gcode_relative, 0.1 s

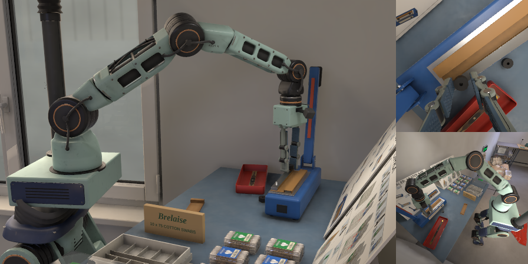R 615 209 98, 1 0 -100, -63 -77 0, 33. Base. Camera 512 -1081 463, -13 97 -20, 99 13 -1

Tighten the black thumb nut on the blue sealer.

G91 G1 X0.0 Y0.0 Z0.0 A-0.5 B-0.1 C12.2 S33.4
